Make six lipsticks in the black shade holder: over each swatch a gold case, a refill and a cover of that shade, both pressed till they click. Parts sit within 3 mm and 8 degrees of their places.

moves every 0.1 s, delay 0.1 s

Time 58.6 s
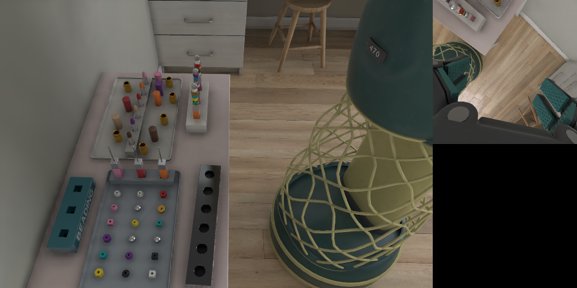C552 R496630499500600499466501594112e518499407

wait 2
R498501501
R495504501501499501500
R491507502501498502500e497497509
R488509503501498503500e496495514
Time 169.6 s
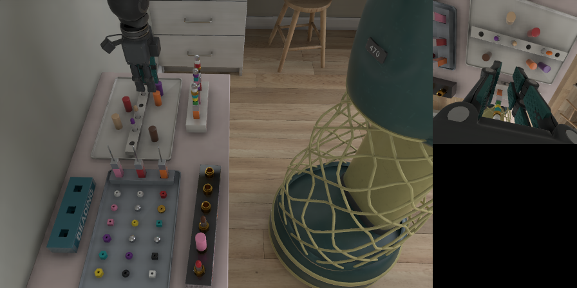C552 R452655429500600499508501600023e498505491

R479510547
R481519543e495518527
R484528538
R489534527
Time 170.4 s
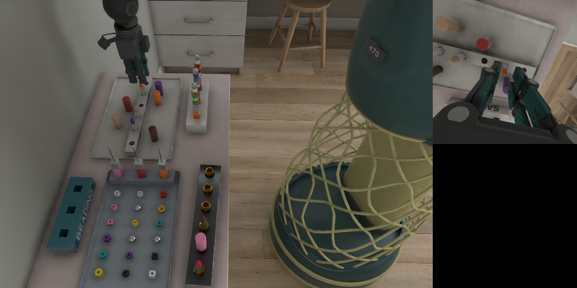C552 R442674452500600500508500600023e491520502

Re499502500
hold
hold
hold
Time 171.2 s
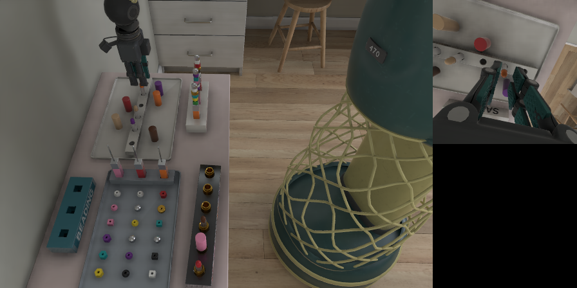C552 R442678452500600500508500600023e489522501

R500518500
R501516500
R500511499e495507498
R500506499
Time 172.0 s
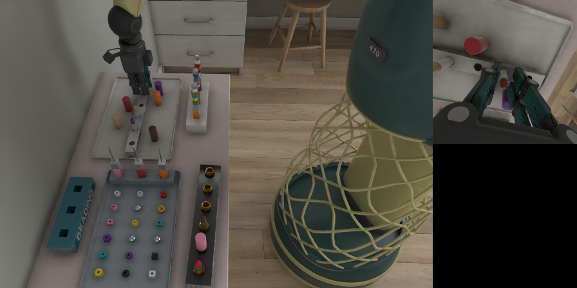C552 R442685452500600500508500600023e486527499

hold
hold
hold
R501499500
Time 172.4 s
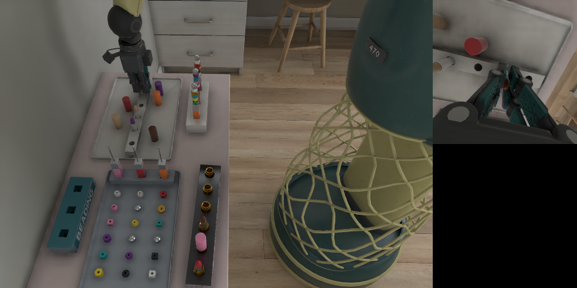C552 R442685452500600500508500600008e486527499

R501493500
R501484499
R502472496
R504463492e516477508
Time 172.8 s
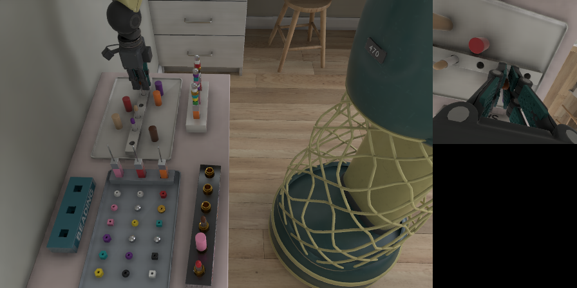C552 R442679452500600500508500600007e489522500

R508461483e516476502
R513465473e513476491
R517474463e508479479
R521483457e504483471
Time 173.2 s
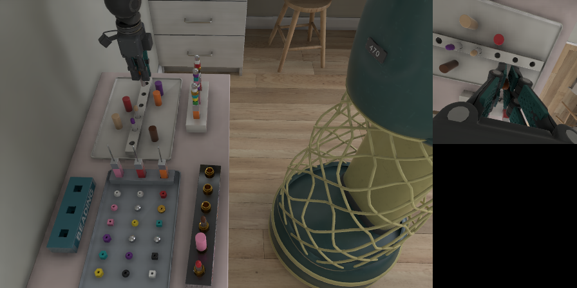C552 R447664441500600500508500600007e495511496

R523492455500500500500e500487465
R523496454e499490462
R523499454e499492460
R523500454e499494460
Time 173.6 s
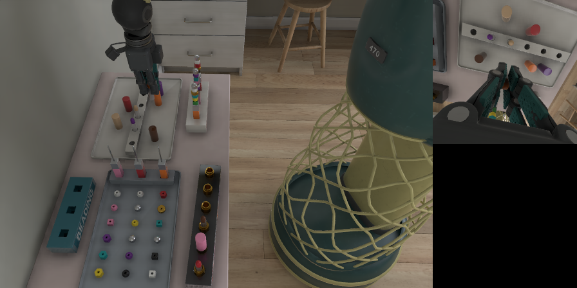C552 R458662421500600500508500600007e495506479

R523499453e500495460
R524500454e502496459
R524500455e503497460
R523499454e504497461
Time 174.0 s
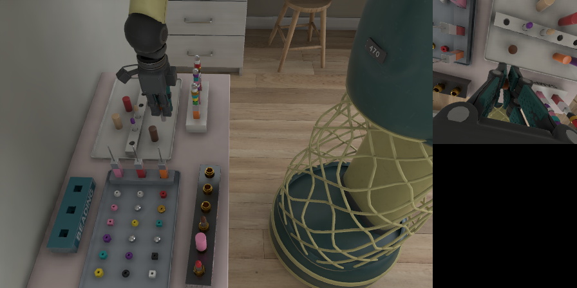C552 R468662401500600501508499600007e495504460

R523499454e505498460
R523500454e506500461
R523500454e507501462
R523500454e508501462
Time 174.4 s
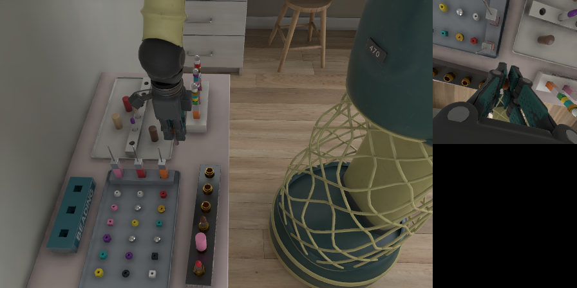C552 R478662381500600500508500600007e498504442

R523500454e508502463
R523500454e509503464
R523503455e510505463
R522507457e509508463
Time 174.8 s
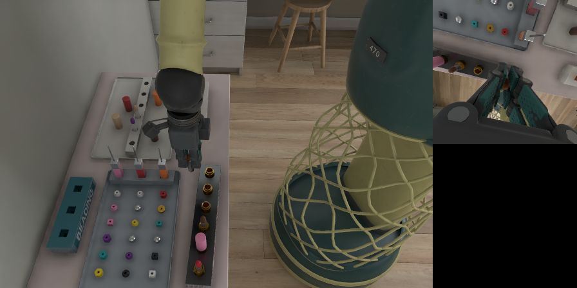C552 R488663361500600501508499600007e503505425

R518514464e506512466
R513520474e503515470
R507518487e500513480
R503513496e499508489
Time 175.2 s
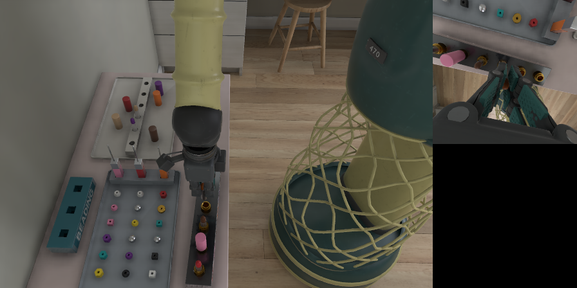C552 R494670349500600501508499600007e504511412

R500506499e499504496
R500502500e500501499
hold
hold
R499503500
